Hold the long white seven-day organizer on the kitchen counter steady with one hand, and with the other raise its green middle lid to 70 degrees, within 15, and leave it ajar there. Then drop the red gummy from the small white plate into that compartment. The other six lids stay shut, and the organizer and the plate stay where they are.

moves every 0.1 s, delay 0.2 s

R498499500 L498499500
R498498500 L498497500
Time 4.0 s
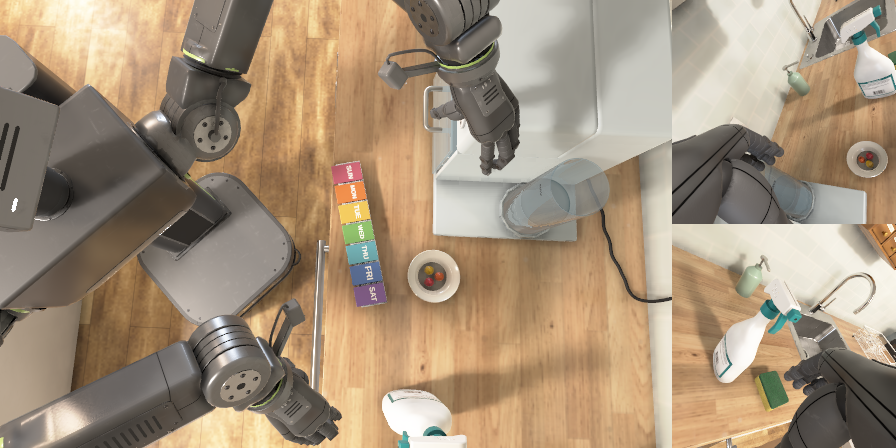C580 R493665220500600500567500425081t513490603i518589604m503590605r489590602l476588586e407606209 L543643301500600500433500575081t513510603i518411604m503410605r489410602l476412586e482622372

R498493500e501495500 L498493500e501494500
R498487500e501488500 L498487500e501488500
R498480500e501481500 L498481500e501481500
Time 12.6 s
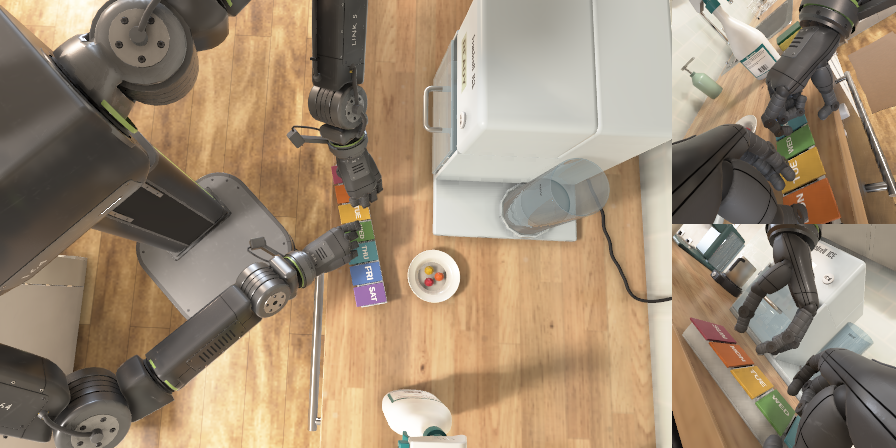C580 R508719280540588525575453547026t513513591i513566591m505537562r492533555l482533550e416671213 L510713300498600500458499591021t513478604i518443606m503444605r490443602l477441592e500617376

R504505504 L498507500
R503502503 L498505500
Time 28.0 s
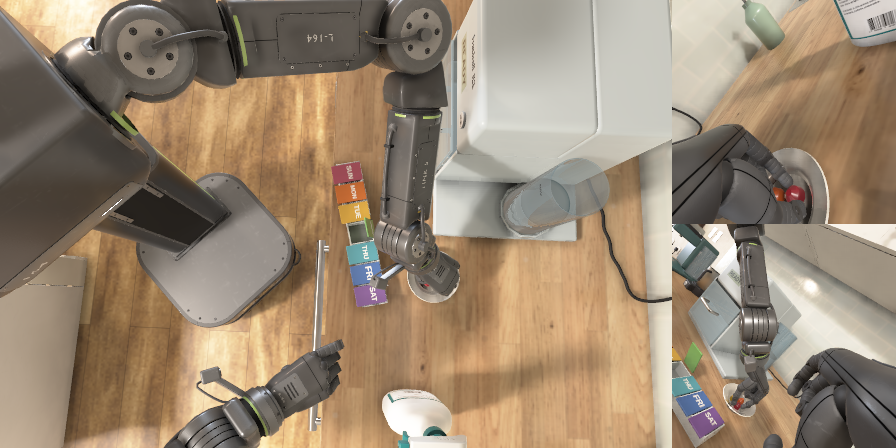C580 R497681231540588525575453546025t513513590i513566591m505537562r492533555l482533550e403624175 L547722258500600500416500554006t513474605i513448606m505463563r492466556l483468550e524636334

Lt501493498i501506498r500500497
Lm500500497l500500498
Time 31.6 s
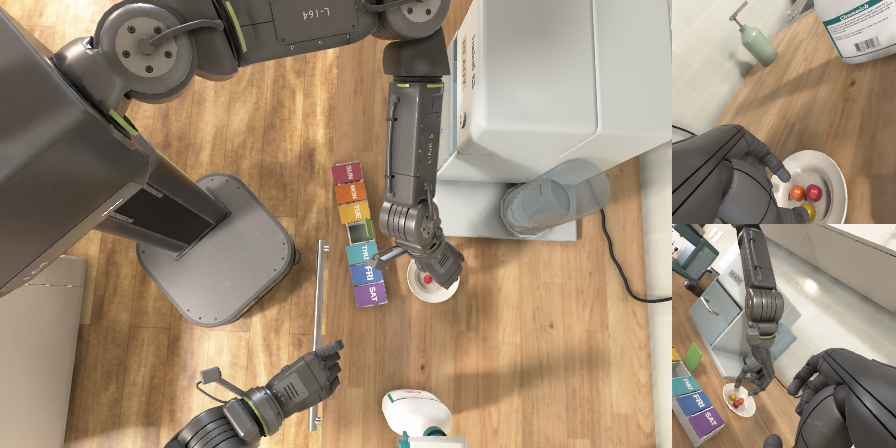C580 R497681231540588525575453546025t513513590i513566591m505537562r492533555l482533550e403624175 L546713261500600500424500565015t513480604i513441605m505463562r492466555l482467550e522631342

L501513494499499500500
L501515494499499500500
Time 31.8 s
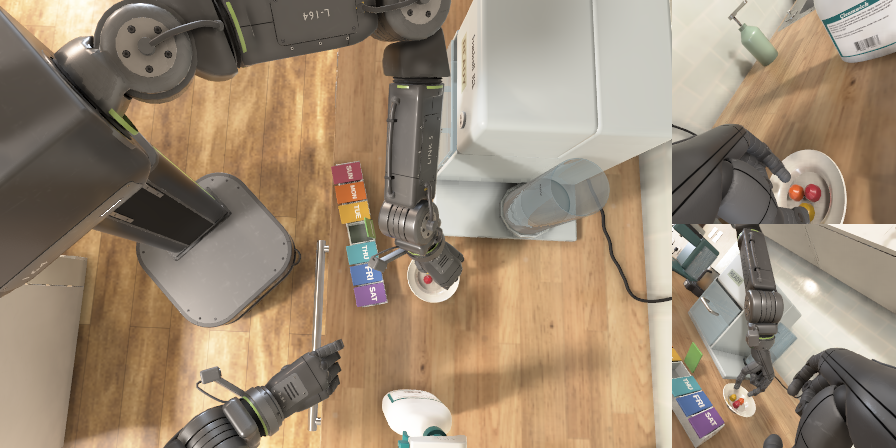C580 R497681231540588525575453546025t513513590i513566591m505537562r492533555l482533550e403624175 L546714261500600500423500564015t513480604i513441605m505463562r492466555l482467550e523632341

L501514495
L499513498500499499500
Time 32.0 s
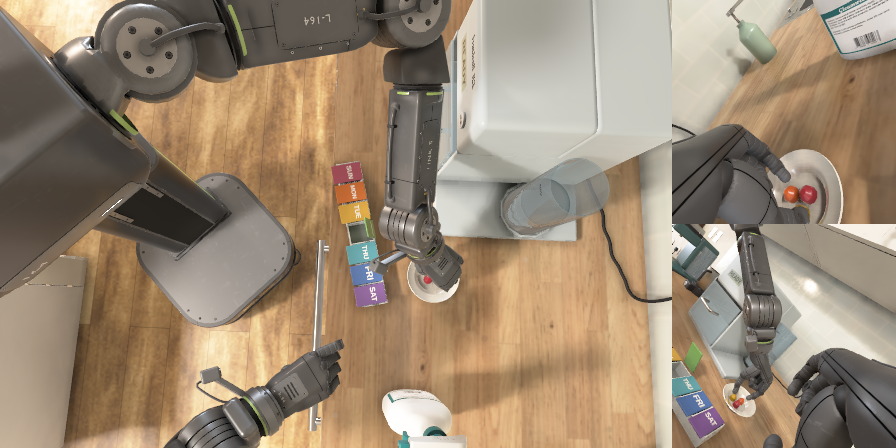C580 R497681230540588525575453546025t513513590i513566591m505537562r492533555l482533550e403624175 L546718260500600500423500563015t513480604i513441605m505463562r492466555l482467550e523633340

L499511499
L499508500
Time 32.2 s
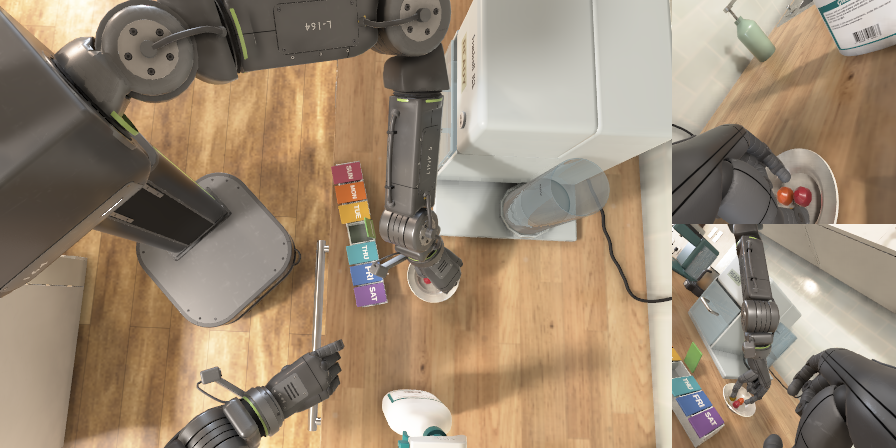C580 R497681230540588525575453546025t513513590i513566591m505537562r492533555l482533550e403624175 L547720259500600500423500563015t513480604i513441605m505463562r492466555l482467550e523635338

L499505500500500500500
hold
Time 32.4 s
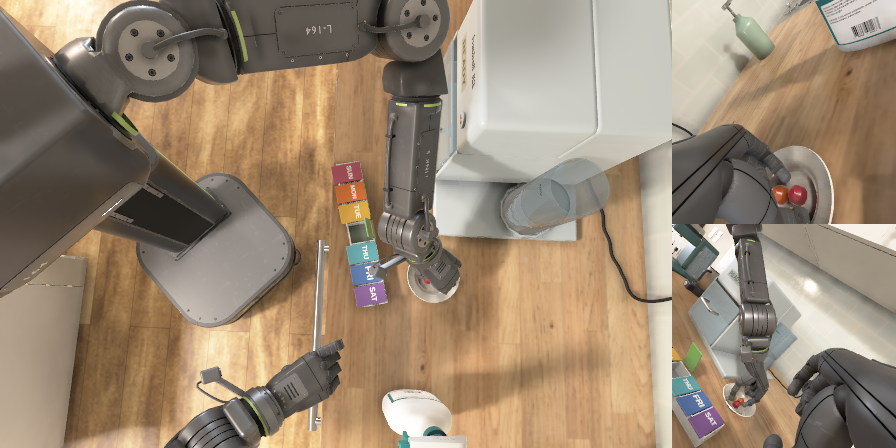C580 R497681231540588525575453546025t513513590i513566591m505537562r492533555l482533550e403624175 L547721259500600500422500563015t513480604i513441605m505463562r492466555l482467550e523636338

hold
hold
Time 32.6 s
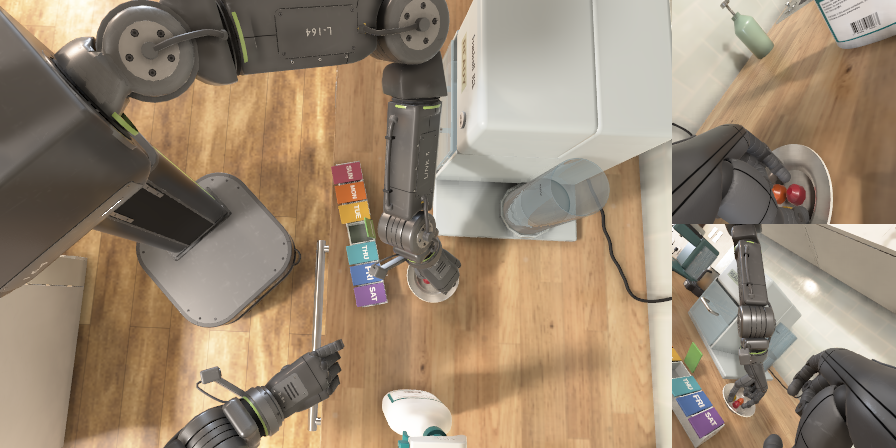C580 R497681231540588525575453546025t513513590i513566591m505537562r492533555l482533550e403624175 L547722259500600500422500563015t513480604i513441605m505463562r492466555l482467550e523636337

L498499500t500497500i500501500
Lt500495500i500503500
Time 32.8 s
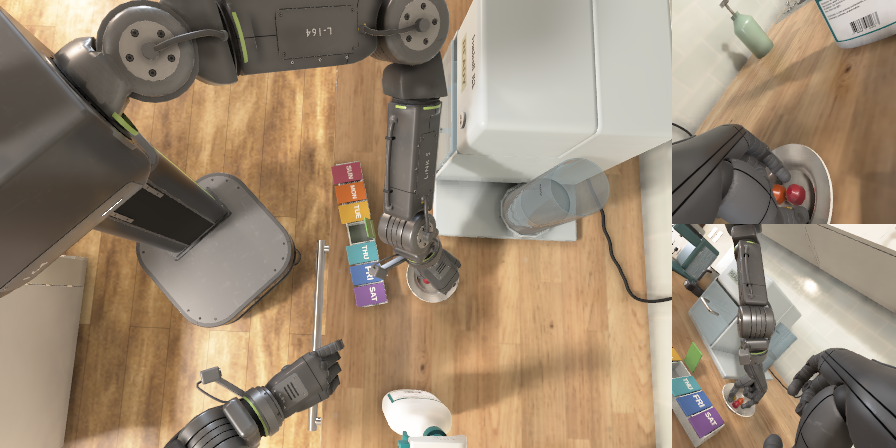C580 R497681231540588525575453546025t513513590i513566591m505537562r492533555l482533550e403624175 L547722259500600500422500563015t513480604i513441605m505463562r492466555l482467550e523636337

hold
Lt500496500i500503500
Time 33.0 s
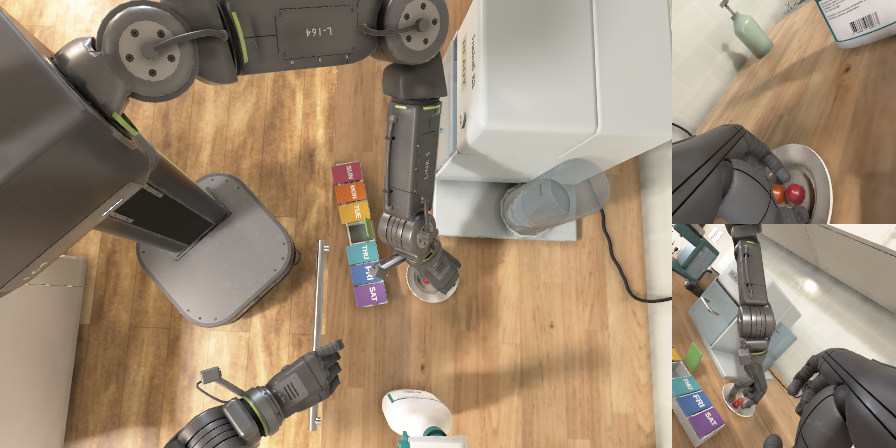C580 R497681231540588525575453546025t513513590i513566591m505537562r492533555l482533550e403624175 L547722259500600500422500563011t513477604i513443605m505463562r492466555l482467550e523636337

Lt500496500i500504500
hold
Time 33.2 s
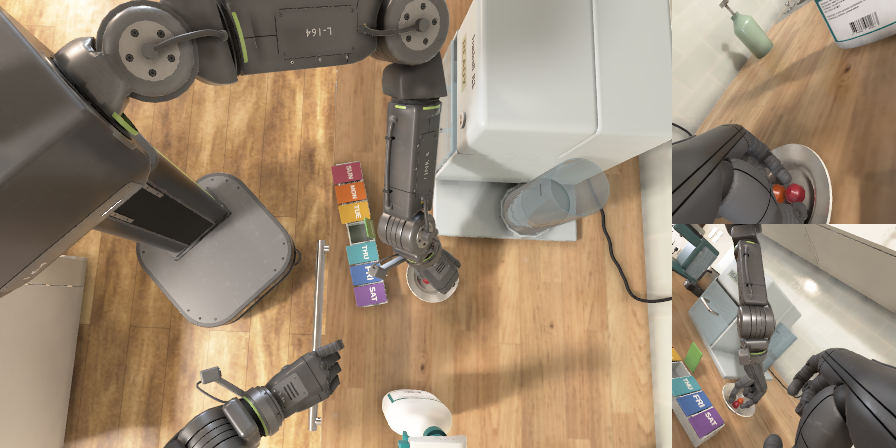C580 R497681231540588525575453546025t513513590i513566591m505537562r492533555l482533550e403624175 L547722259500600500422500563009t513475604i513444605m505463562r492466555l482467550e523636337

Lt500496500i500504500
Lt500496500i500504500
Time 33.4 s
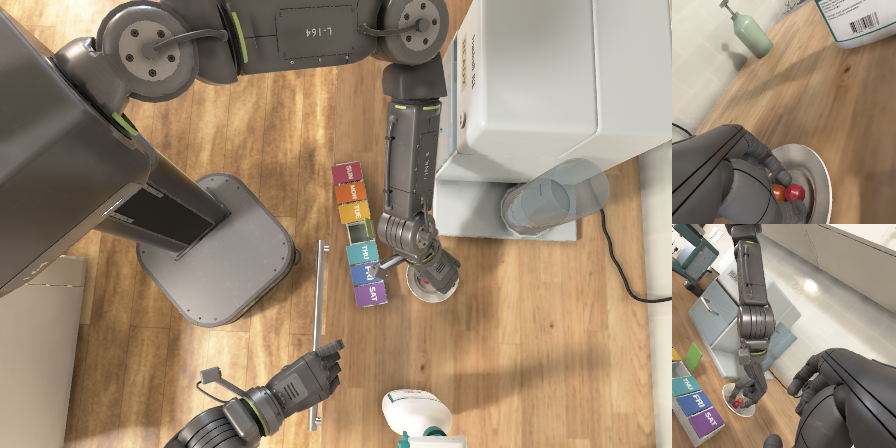C580 R497681231540588525575453546025t513513590i513566591m505537562r492533555l482533550e403624175 L547722259500600500422500563006t513473604i513446605m505463562r492466555l482467550e523636337

Lt500499500i500501500
Lt500495498i500505498m500500499r500500499l500500499
Li501505498m500500497r500500497l500500498
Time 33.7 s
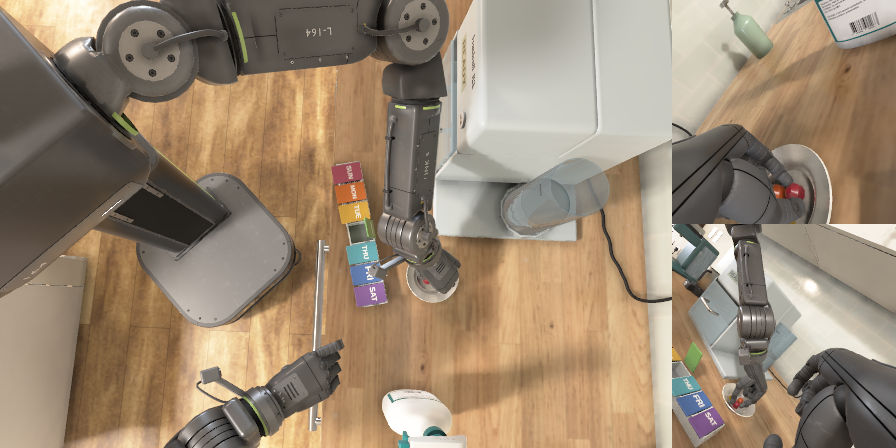C580 R497681231540588525575453546025t513513590i513566591m505537562r492533555l482533550e403624175 L547722259500600500422500563005t513472605i513447606m505463562r492466555l482467550e523636337

Lt500493498i501507498
Li501506499m500500497l501500498
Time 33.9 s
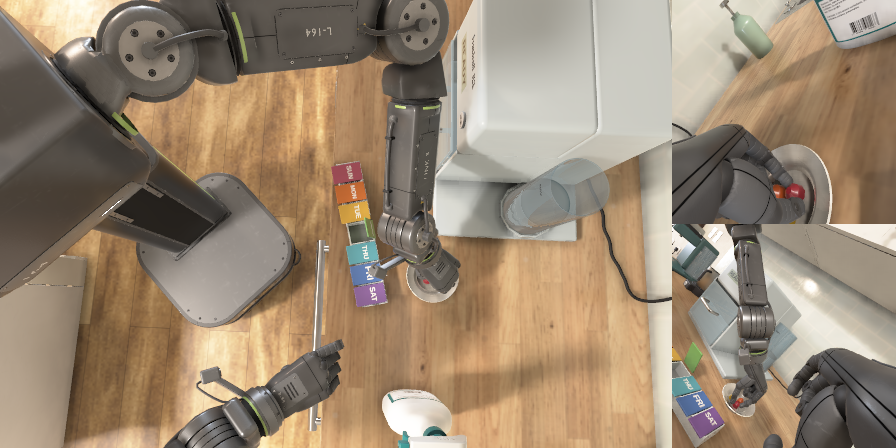C580 R497681231540588525575453546025t513513590i513566591m505537562r492533555l482533550e403624175 L547722259500600500422500563004t513472604i513448605m505463561r492466554l482467549e523636337

Lm500500497r500500498l501500498
Lr500500498
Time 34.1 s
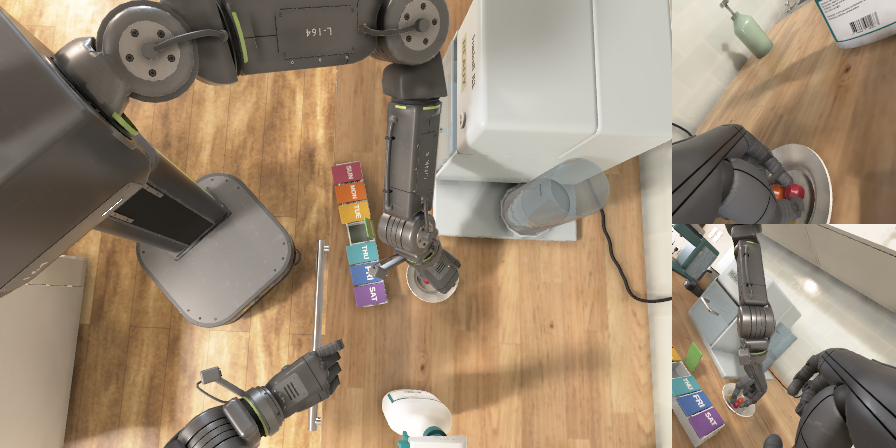C580 R497681231540588525575453546025t513513590i513566591m505537562r492533555l482533550e403624175 L547722259500600500422500563003t513471604i513448605m505463559r492466552l482467548e523636337

Lm500500497r500500498
hold
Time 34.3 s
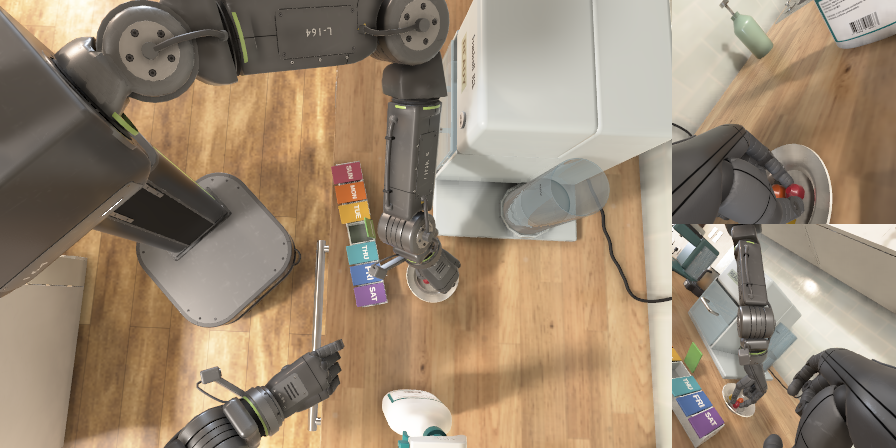C580 R497681231540588525575453546025t513513590i513566591m505537562r492533555l482533550e403624175 L547722259500600500422500563003t513471604i513448605m505463557r492466551l483467547e523636337

L499498500t501495499r500499499l500499499
L498496500
L497491499500501499500
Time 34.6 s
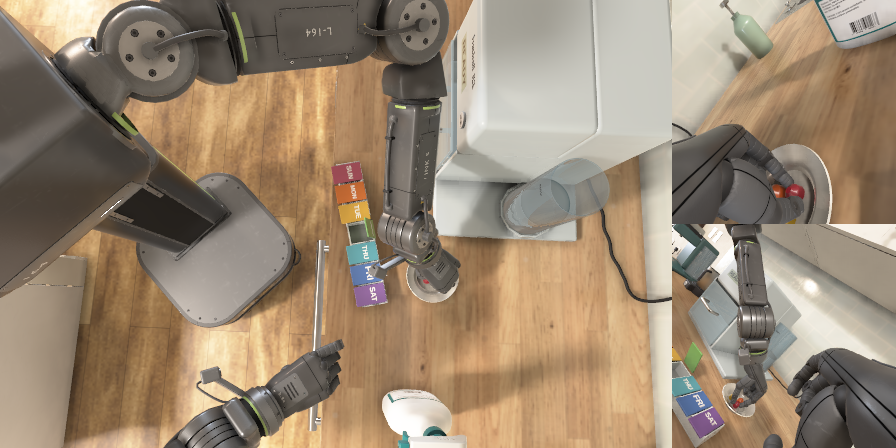C580 R497681231540588525575453546025t513513590i513566591m505537562r492533555l482533550e403624175 L547722259500600500422500563003t513471604i513449605m505463556r492466551l483467546e523636337

L495486498501503498500
L490482496501507495500e502491501
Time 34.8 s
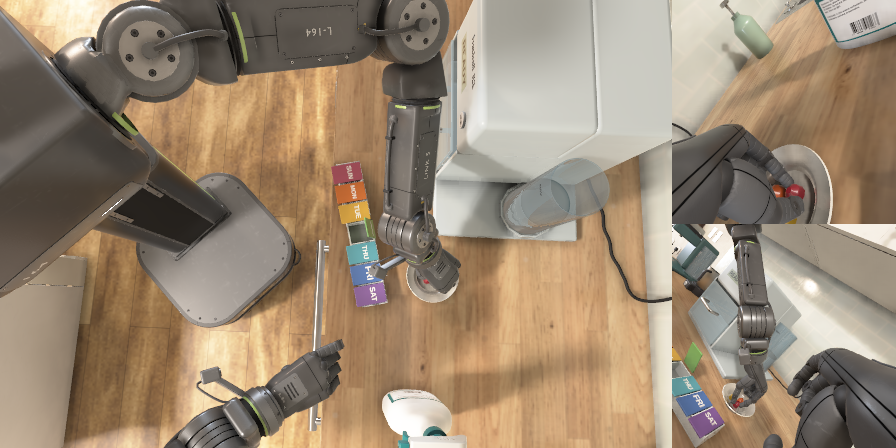C580 R497681231540588525575453546025t513513590i513566591m505537562r492533555l482533550e403624175 L546721259500600500422500563003t513471604i513449605m505463556r492465550l482466546e523636338

L484481493502510493500
L478482490503514491500
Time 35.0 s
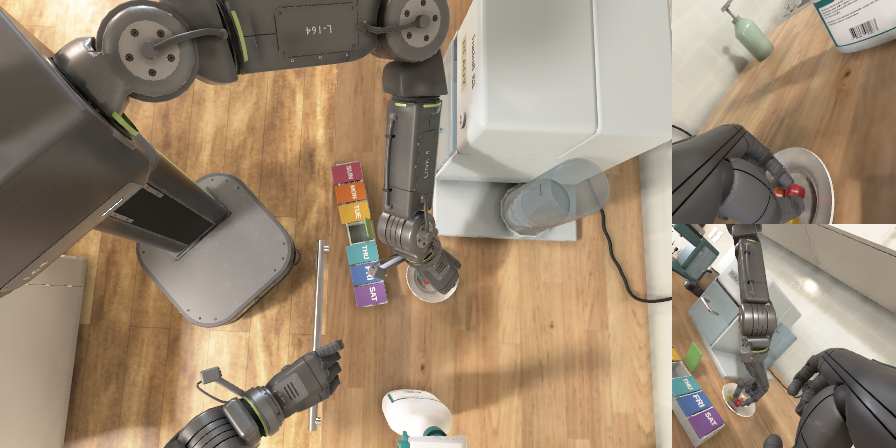C580 R497681231540588525575453546025t513513590i513566591m505537562r492533555l482533550e403624175 L545718258502600500425501566003t513471604i513449605m505463556r492465550l482466545e523635338

L473486488503517489500
L468489487503519489500
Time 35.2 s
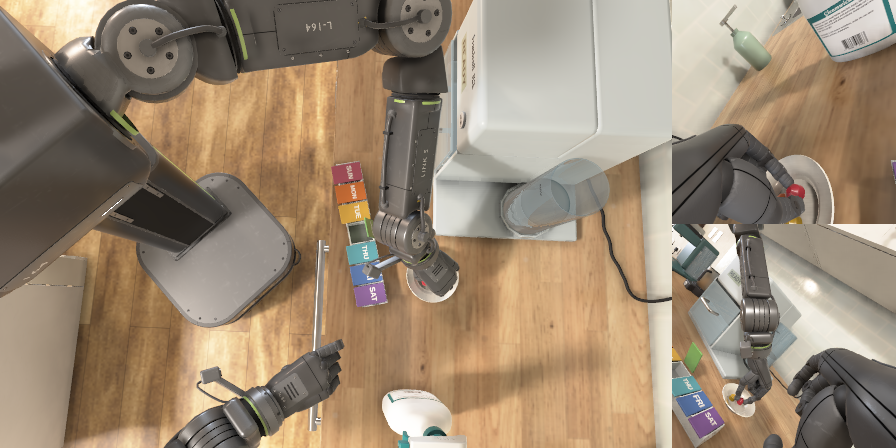C580 R497681231540588525575453546025t513513590i513566591m505537562r492533555l482533550e403624175 L543716257506600501428504569003t513471604i513449605m505463556r492465550l482466545e523633338

L464492488503519488500
L463493491504519488500
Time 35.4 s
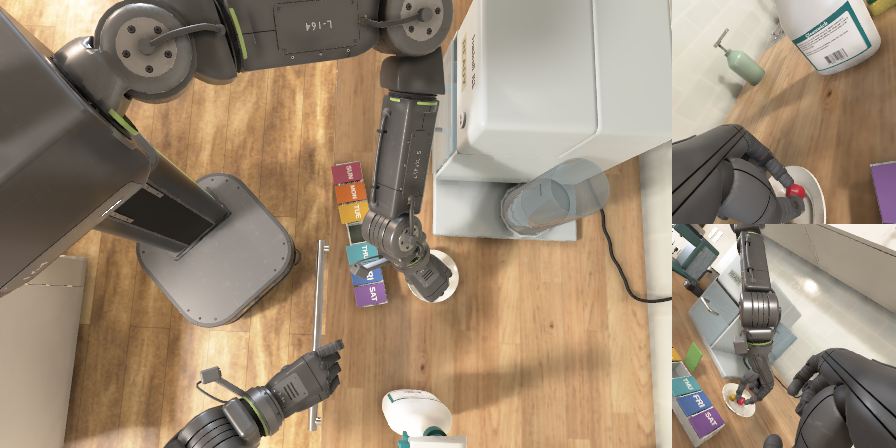C580 R497681231540588525575453546025t513513590i513566591m505537562r492533555l482533550e403624175 L538713255515599502439508579003t513471604i513449605m505463556r492465550l482466545e523633338

L462495494504519488500
L463496498503519488500
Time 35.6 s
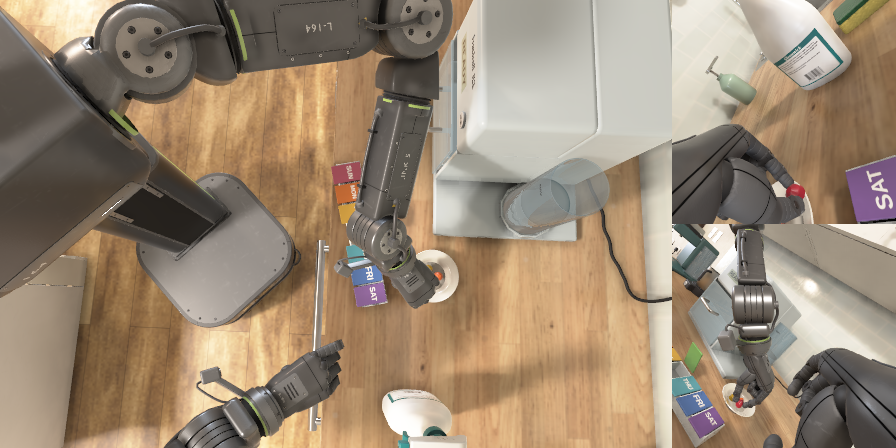C580 R497681231540588525575453546025t513513590i513566591m505537562r492533555l482533550e403624175 L532712253522598502449510585003t513471604i513449605m505463556r492465550l482466545e523634337

L464498503503519488500
L467499509503519488500
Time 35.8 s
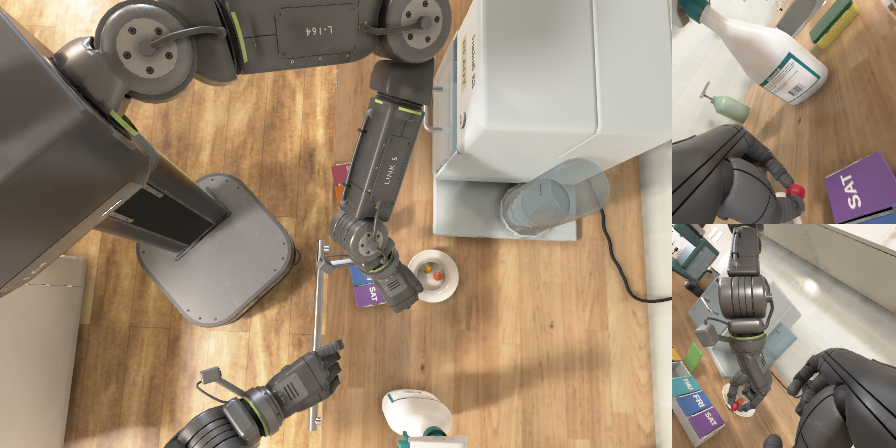C580 R497681231540588525575453546025t513513590i513566591m505537562r492533555l482533550e403624175 L526711252529596501460511591003t513471604i513449605m505463556r492465550l482466545e523635337

L471500514504519488500
L475501519504519489500
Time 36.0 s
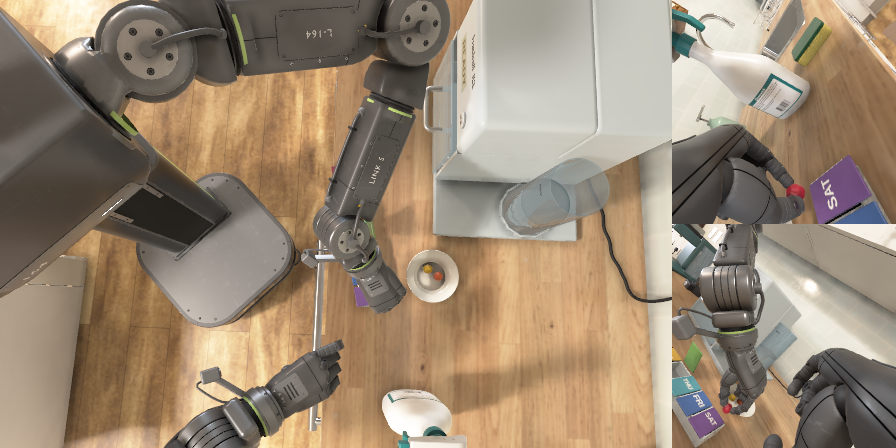C580 R497681230540588525575453546025t513513590i513566591m505537562r492533555l482533550e403624175 L520711253537593499471512595003t513471604i513449605m505463556r492465550l482466545e523636338

L478502524504519489500
L483503529503519488500e494491521
